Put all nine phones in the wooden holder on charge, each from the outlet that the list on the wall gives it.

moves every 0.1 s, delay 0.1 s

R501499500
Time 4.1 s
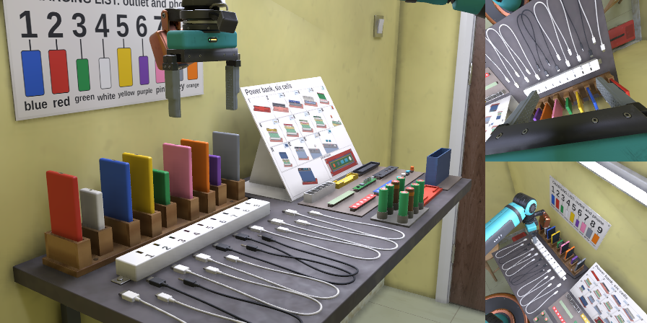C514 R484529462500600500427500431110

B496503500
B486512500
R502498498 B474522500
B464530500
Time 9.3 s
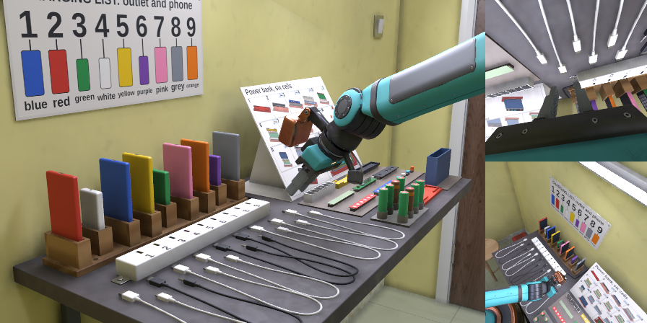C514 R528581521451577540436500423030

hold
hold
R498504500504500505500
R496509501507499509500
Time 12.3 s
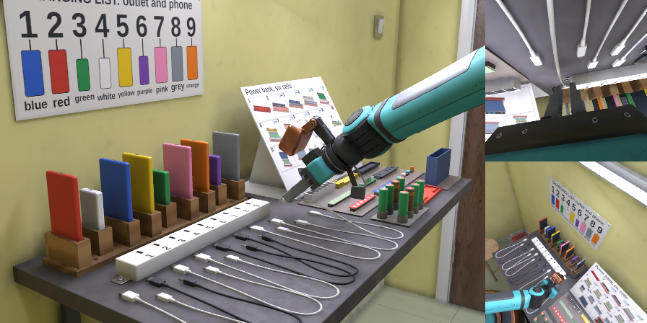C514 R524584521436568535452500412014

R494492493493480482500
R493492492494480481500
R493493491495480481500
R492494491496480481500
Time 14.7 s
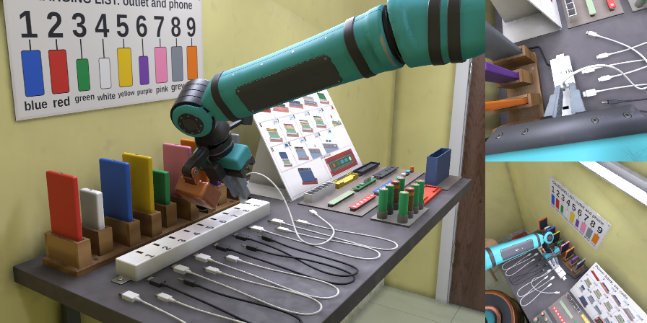C514 R497579509533583545581500441014

hold
hold
hold
R500502499
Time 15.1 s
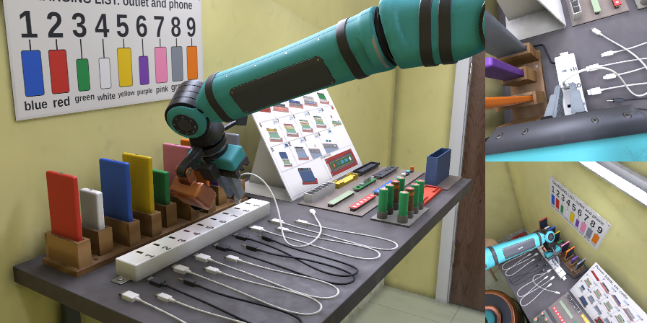C514 R496579510532583545581500442014

R500504499
R500505499
R500504500
R501504500
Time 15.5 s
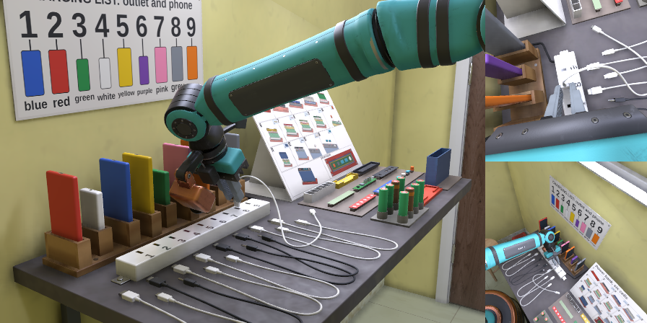C514 R495581509532583545581500442014

R501504500
R501504499
R501504499500499500500
R501505499
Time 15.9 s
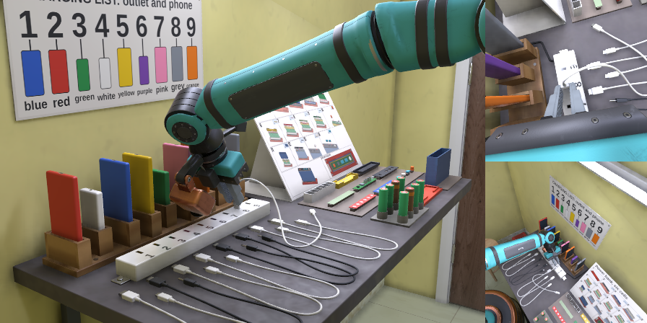C514 R495582510532583545581500442014

R501506500
R501507500
R501508500
R501509500
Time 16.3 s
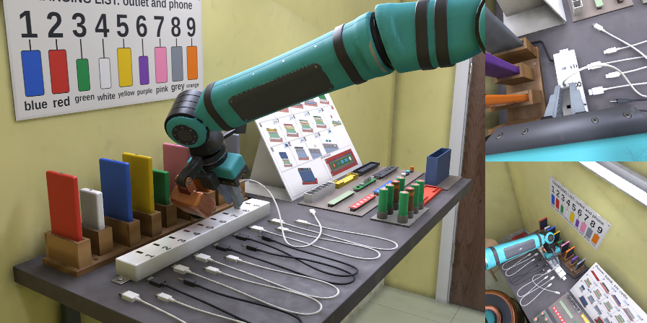C514 R495583509532583546582500442014

R501508500
hold
hold
R501502500
R501499500499500501514
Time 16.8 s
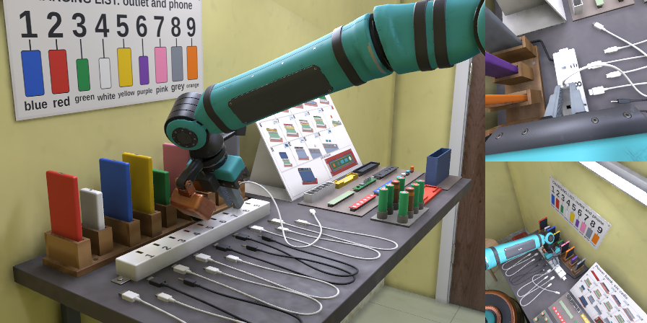C514 R495584510532583546582500442014

R501498500
hold
hold
R501496498
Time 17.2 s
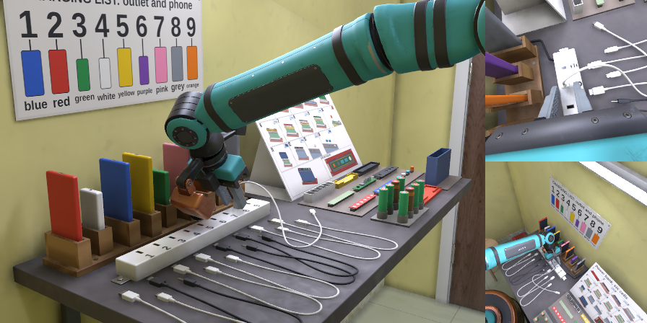C514 R495584510532583546582500442028

R498486491
R497474484498501501500
R505467482490502507500
R515469486482504513497
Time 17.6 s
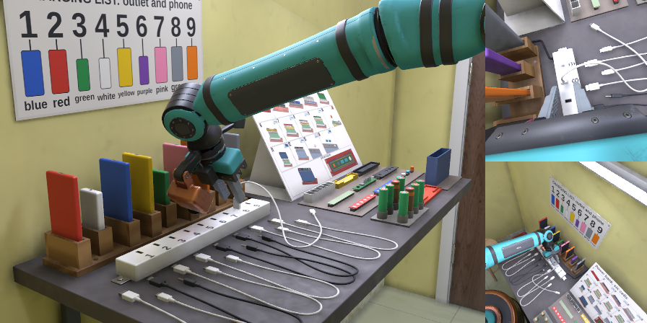C514 R494578506531584544581500442028

R523476493479511518500
R523483498480518518500
R521489502483524517500
R519492504486528516500
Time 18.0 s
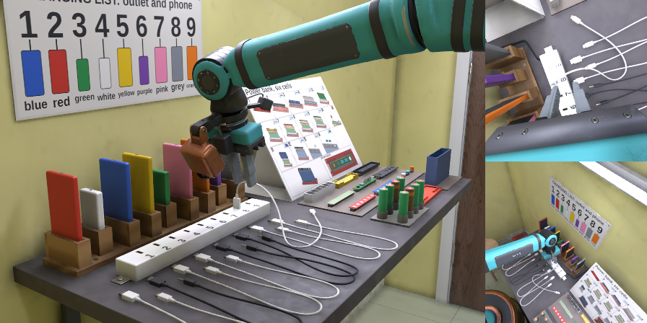C514 R501571503519596522574501433025

R519493505489530515500
R519495506491531515500
R520496507493531515500
R520496507494531516500
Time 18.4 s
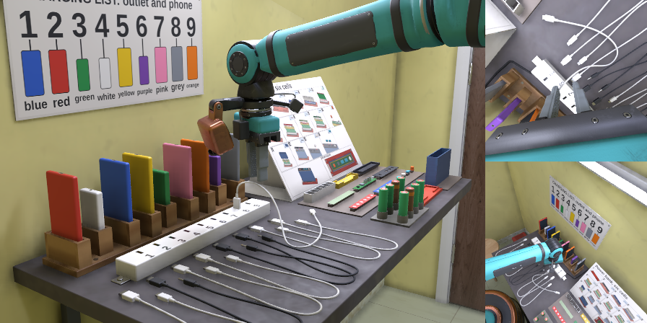C514 R508569506501600501541501409025

R520497507496531516500
R520497508498531516500
R521498508500531516500
R522499508501531516500
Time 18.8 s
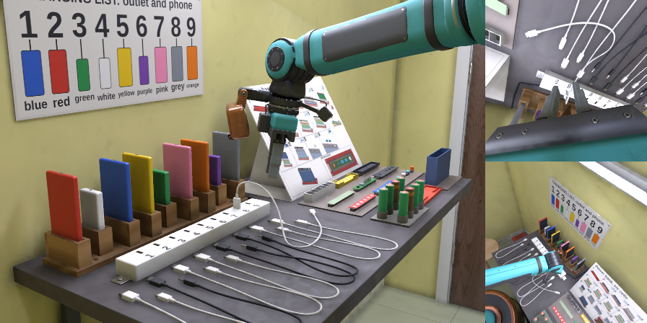C514 R514568508484599499507500400025

R522500508503531516500
R521501508505530516500
R520501508507530515500
R520502508508531515500
